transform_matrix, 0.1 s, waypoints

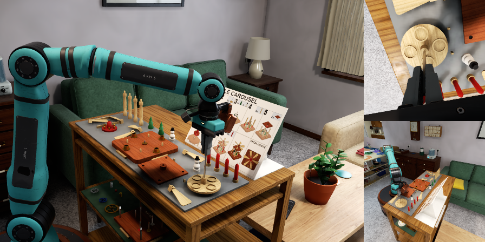R 548 -395 158, 0 0 -100, 4 100 0, 5. Base. Camera -205 -1133 675, 61 70 -36, 77 -64 4
matrix: -0.999 0.038 -0.003 0.548 0.038 0.999 -0.005 -0.395 0.003 -0.005 -1.000 0.158; gripper: 0.005
base: 0.000 0.000 0.000

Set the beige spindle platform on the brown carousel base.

matrix: -1.000 0.029 -0.001 0.531 0.029 1.000 0.002 -0.340 0.001 0.002 -1.000 0.203; gripper: 0.000
